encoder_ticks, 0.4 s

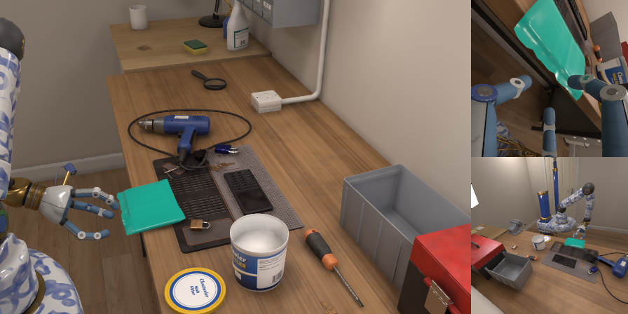R joints 17 49 21 136 100 -80 66, 296 -203 -4, -22 -88 -41, -89 1 46, 56, tips 0 -36 147, 31 18 146, -31 18 147. Torso joints 536. Camera -619 -220 700, 81 -26 -53, -31 -95 0
2237,2601,2284,3598,3185,1137,2799,56,0,-36,147,31,18,146,-31,18,147,536

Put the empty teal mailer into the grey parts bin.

2285,2585,2232,3599,3109,1170,2769,54,0,-34,147,31,18,147,-30,17,147,536
